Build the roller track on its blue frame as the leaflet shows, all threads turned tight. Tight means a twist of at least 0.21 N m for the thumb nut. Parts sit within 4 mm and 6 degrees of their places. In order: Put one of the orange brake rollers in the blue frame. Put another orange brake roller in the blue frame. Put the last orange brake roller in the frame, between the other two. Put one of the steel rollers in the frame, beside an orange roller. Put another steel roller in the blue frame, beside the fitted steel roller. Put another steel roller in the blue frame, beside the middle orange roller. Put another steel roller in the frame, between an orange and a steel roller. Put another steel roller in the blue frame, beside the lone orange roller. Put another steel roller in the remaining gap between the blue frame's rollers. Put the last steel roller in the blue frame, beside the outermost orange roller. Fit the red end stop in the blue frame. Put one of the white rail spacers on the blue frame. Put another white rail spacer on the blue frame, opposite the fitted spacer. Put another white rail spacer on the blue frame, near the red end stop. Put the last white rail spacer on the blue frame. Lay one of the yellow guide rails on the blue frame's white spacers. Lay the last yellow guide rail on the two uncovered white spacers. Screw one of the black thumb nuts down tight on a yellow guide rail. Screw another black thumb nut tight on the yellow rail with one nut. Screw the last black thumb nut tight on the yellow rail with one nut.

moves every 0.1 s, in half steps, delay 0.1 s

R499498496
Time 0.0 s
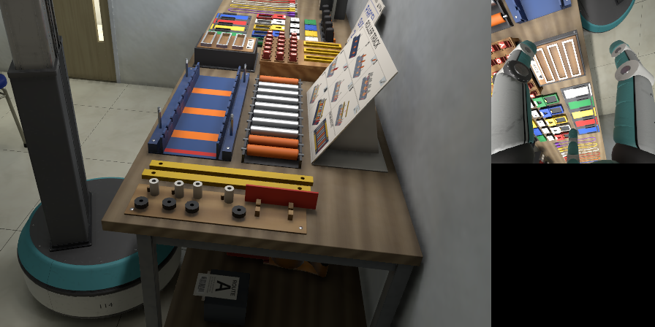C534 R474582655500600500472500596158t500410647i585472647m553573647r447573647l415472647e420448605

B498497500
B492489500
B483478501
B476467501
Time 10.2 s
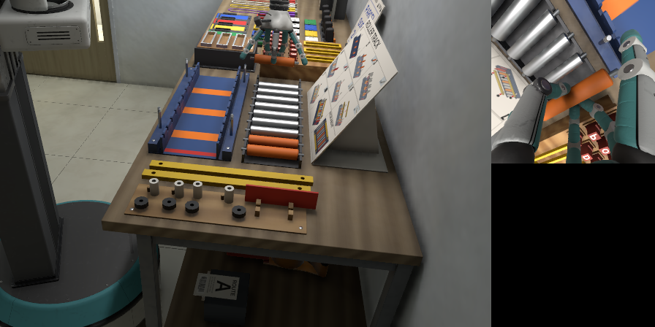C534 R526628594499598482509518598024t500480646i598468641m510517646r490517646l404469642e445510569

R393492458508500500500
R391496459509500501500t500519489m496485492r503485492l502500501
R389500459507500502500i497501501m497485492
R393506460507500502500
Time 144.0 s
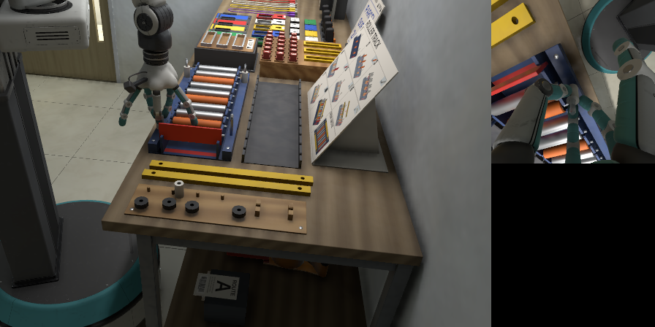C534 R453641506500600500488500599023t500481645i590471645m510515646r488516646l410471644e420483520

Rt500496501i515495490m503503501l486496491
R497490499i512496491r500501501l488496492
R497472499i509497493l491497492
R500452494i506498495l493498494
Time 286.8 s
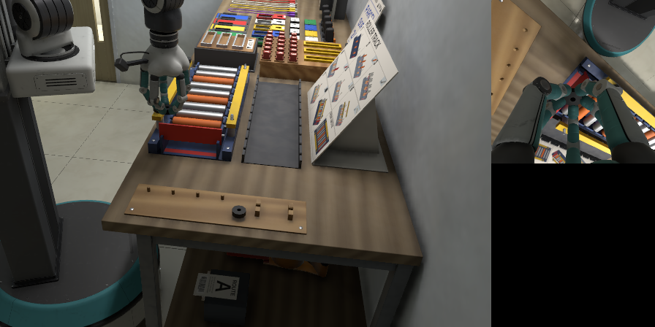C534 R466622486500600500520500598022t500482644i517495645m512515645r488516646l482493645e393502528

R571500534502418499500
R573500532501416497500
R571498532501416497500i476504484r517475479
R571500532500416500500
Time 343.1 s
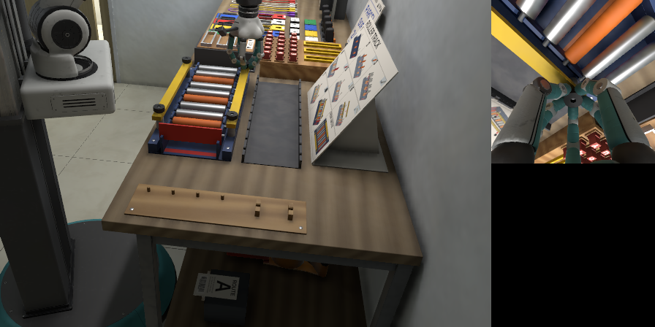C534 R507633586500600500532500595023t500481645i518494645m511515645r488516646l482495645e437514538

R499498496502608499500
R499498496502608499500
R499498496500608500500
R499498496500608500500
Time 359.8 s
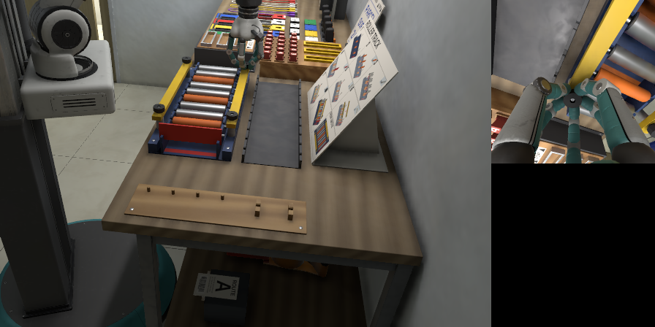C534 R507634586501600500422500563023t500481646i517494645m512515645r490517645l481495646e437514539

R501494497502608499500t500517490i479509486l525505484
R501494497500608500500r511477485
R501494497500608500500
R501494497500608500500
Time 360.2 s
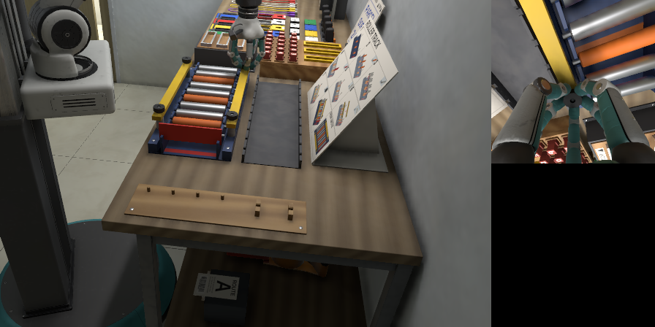C534 R507634586500600500491500600023t500481646i517494645m511515645r490517645l481495646e437514539

R501494496502608499500i480509486m486482486r510478485l524505485
R501494496502608499500
R501494496500608500500
R501494496500608500500
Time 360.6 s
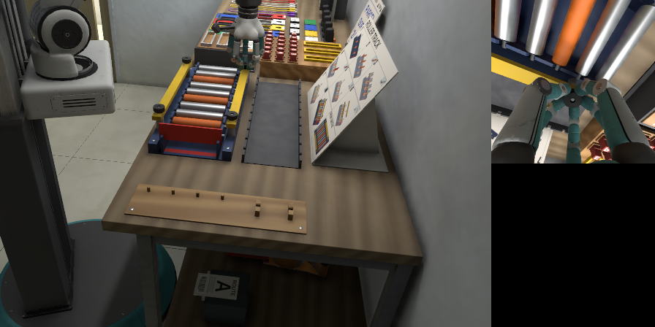C534 R507634586500600500564500576023t500481646i517494645m511515645r490517645l481495646e437514539

R501494496500608500500i480510486r509477485l524504485
R500494494500608500500
R500494494500606500500
R500494494501606497500
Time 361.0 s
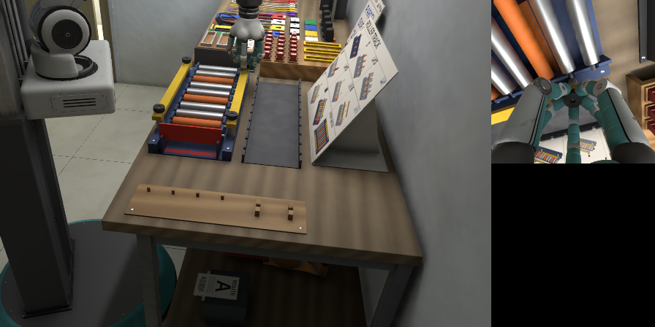C534 R507634586500600500600500508023t500480646i517494645m511515645r489517645l481494646e437514539

R500494494501608497500
R498494494500608500500
R498494494501608502500
R498494494500608500500
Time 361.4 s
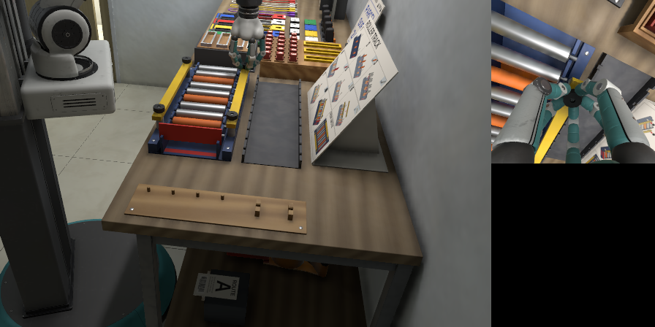C534 R508634586500600500569500428023t500480646i517494645m511515645r489516645l481494646e437514539

R498494494500608500500
R498494494500608500500
R498494494500608500500
R496494495500608500500
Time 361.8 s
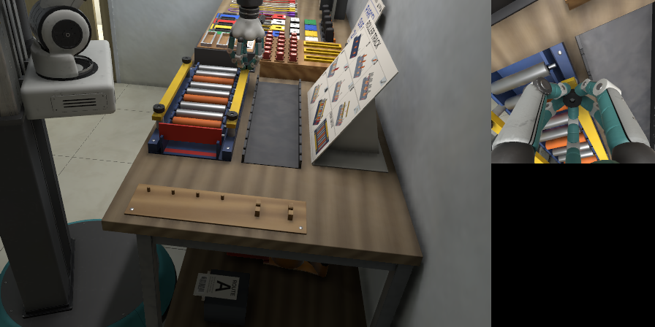C534 R508634586500600500507500400023t500480646i517494645m511515645r489516645l481493646e437514539

R497494497500608500500
R497494497500608500500l524507485
R497494497500584500500
R497494497500542500500
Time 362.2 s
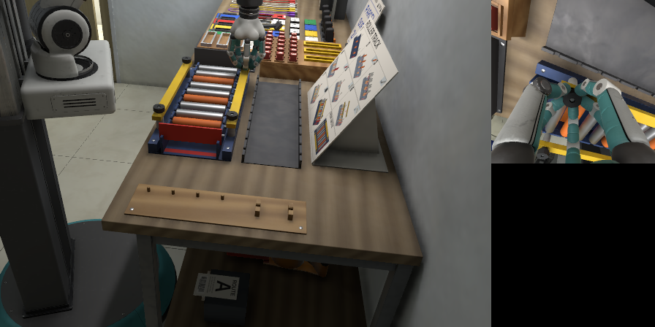C534 R508634586500600500435500424023t500480646i517494645m511515645r489516645l481494646e437514539

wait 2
Rt500513493i484507490m490486490r508483490l519505489
Rt500505498i494503497m496495497r503494497l507502497
Rt500499500i501500500m500501500r499500500l499500500
hold
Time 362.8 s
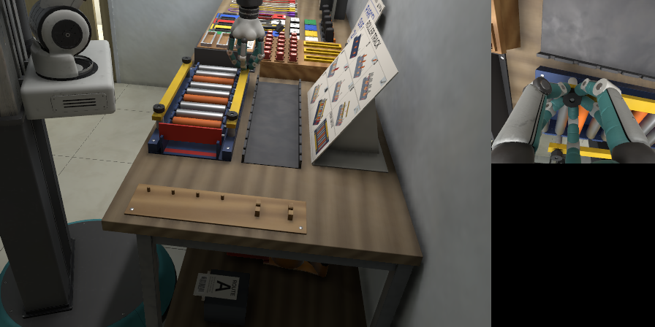C534 R508634586500600500427500432024t500479646i518494645m511516645r488517646l480493646e437514538

Rt500500499m500500499r500500499
Rt500500499i500500499m500500499r500501499l500500499
R499496498t500498499i502500499m502502499r498502499l498499499
Rt500498499i503500499m502503500r498503500l497499499
Rm502502500r498502500l498499500
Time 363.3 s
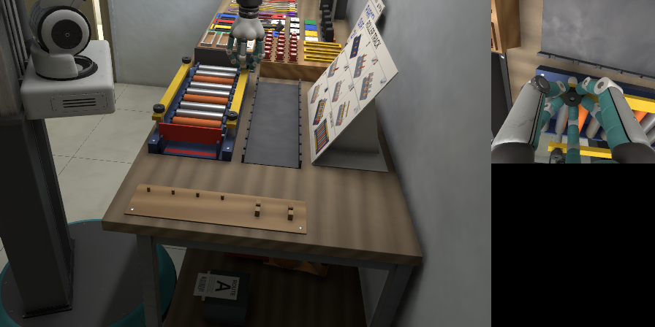C534 R507633586500600500427500431028t500477646i520493645m512517645r488518645l478493646e437514538

Rt500499501i502499501m501502501r499501501l498499501
R499498498502494499500t500499501i502499502m501502501r499501501
R499498498499458498500t500499501i503499502m502502502r499501501l499500501
R499498496499418498500t500499500l499500500
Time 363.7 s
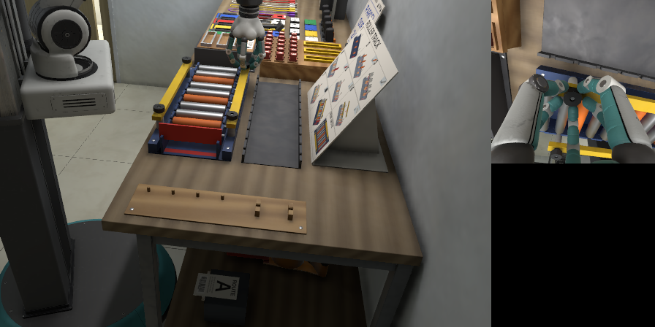C534 R508633586500600500429500430034t500475646i523493645m514520645r486520646l476492646e437514538

R497498499500398500500
R497498499500394500500t500499500
R499498498500394500500
R499498496500394500500
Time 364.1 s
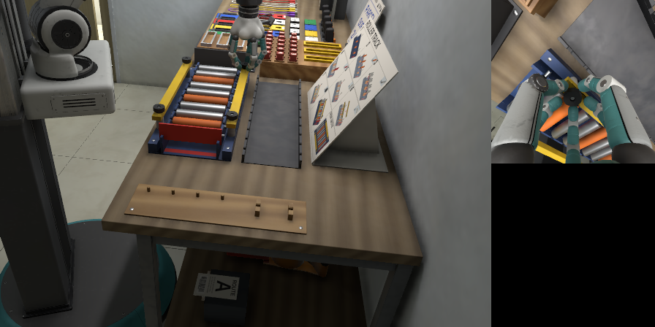C534 R508633586501600500488500401036t500474646i525492646m515521647r485521646l475492646e437514538

R499498496500394500500
R499498498500394500500
R499498498500394500500r499501500
R497498499500396500500
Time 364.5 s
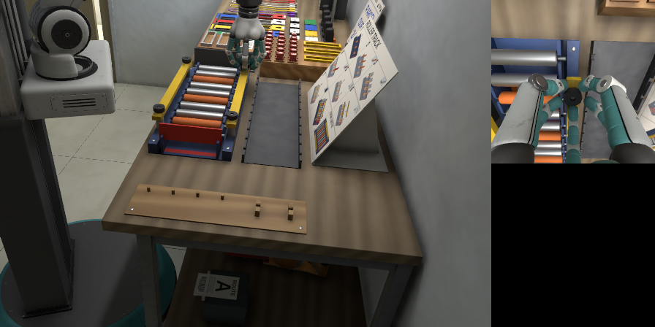C534 R508633586500600500569500427036t500474646i525492646m515521647r485521646l475492646e437514538

R497498499500396500500
R499498498500394500500
R499498496500394500500
R499498496499394498500
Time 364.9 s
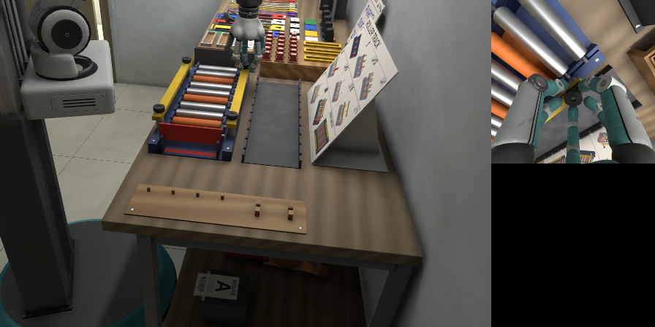C534 R508634586500600500599500487037t500474646i525492646m515521647r484522646l475492646e437514538

R499496498499394498500
R497496499498394501500
R499498498498394501500
R499500498500394500500
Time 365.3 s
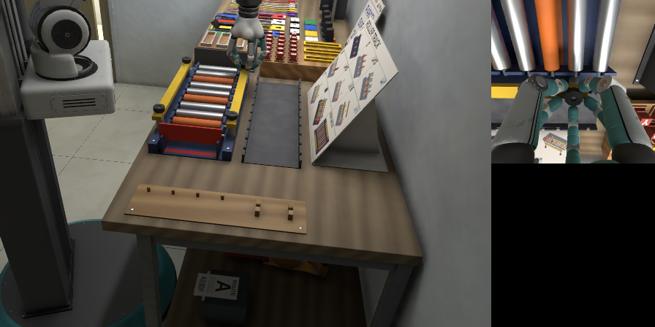C534 R507633586500600500573500568037t500474646i525492646m515521647r484522646l475492646e437514539

R499498498500406500500
R497498497500442500500
hold
R499498498
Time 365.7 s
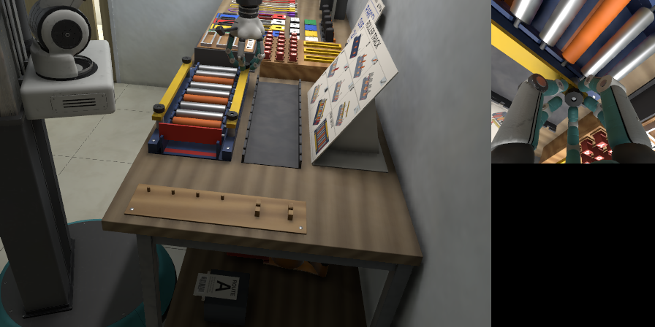C534 R507634586500600500528500596037t500474646i525492646m515521647r484522646l475492646e437514538

hold
Rt500501500i498500500m499498500r501499500l501501500
Rt500504500i496501500m497496500r502496500l504502500
Rm497496500
Rt500504500i496502500m497496500r503496500l505501500
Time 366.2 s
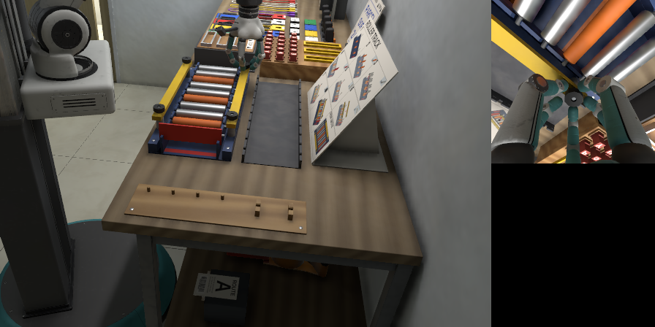C534 R508634586500600500527500596034t500475646i523492646m515520647r485521646l476492646e437514539

Rt500504500i496502500m497496500r503496500l505501500
Rt500504500i500501500m499499499r503496500l505501500
Rt500502499i496501498m497496497r502497498l503501498
Rt500507496i487504493m491488492r507490493l511504493
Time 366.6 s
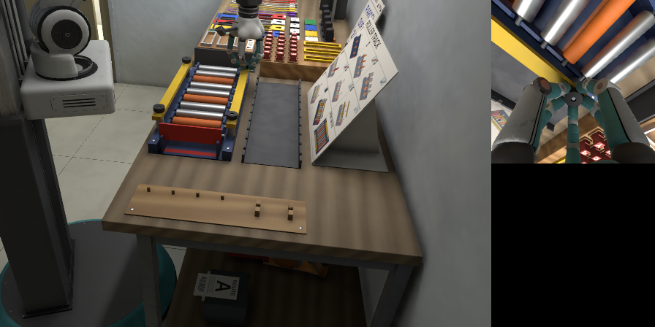C534 R508633586501600500527500596026t500480647i521493647m513517648r487517647l480494647e437514539

Rt500512493i480506488m487482488r511485489l518506489
Rm488483489l517505490
R499496496500508500500t500512493i481508488m487483488r512485489l518506489
R499496496500544500500m487482488r513485489l519506489
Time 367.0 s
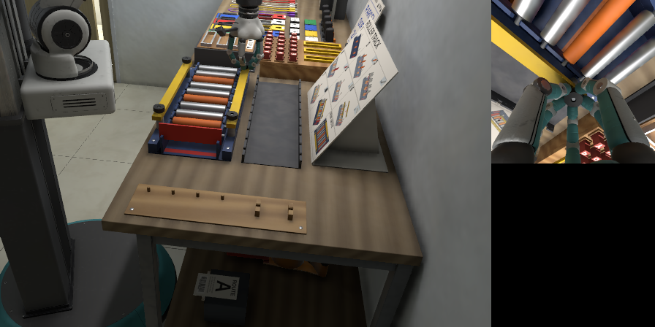C534 R507634586500600500528500596023t500481645i519493646m512516646r488515646l482494646e437514539

R499496496502580499500i481508488m487482487
R499496498502598499500t500514492i478509486m485480485r514482486l522506486
R499494498500600500500t500516490i475510483m483478482r516480484l524506484
R499494498500600500500t500518489i473511481m482476480r517478482l527507482
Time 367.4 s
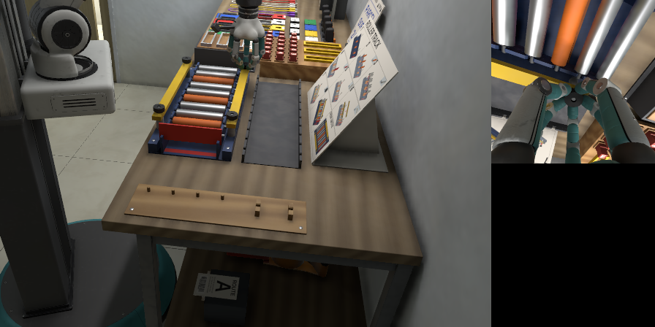C534 R507634586501600500569499572023t500481645i519493646m512516646r488515645l482495645e437514538

R499494498500600500500i473512481
R499494498500600500500
R499494498502600499500r517479482
R499494498502600499500
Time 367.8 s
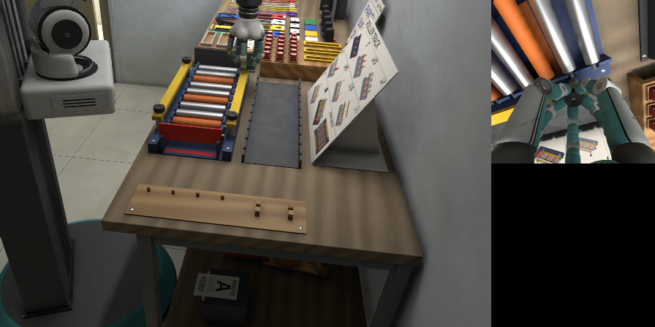C534 R507634586500600500600500507022t500481645i518493646m512515646r488515645l482495645e437514539

R501494496500600500500
R501494497500600500500
R501494497500598500500i474514481l527506482
R501494497502586499500
